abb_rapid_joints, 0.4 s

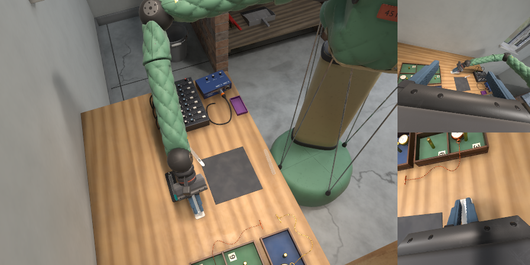R joints 57 75 -94 99 -88 20 -24, 706 -512 866, 49 38 -79, 62 -79 0, 12. L joints 85 45 -74 111 -57 37 -16, 738 -24 1432, 7 -94 -32, -94 -17 29, 110. Torso joints 863. Camera 1013 -342 1896, -51 -21 -83, -27 96 -8
T_ROB_R: MoveAbsJ [57.4,75.1,-93.6,98.7,-88.3,19.6,-23.8], vmax, fine, tool0;
T_ROB_R: g_MoveTo 11.9;
T_ROB_L: MoveAbsJ [85.1,45.3,-73.5,111.2,-56.5,37.4,-15.9], vmax, fine, tool0;
T_ROB_L: g_MoveTo 110.0;
Set_torso [863.4];

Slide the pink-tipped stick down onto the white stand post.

T_ROB_R: MoveAbsJ [57.0,74.8,-93.6,98.4,-88.2,19.3,-24.0], vmax, fine, tool0;
T_ROB_R: g_MoveTo 8.6;
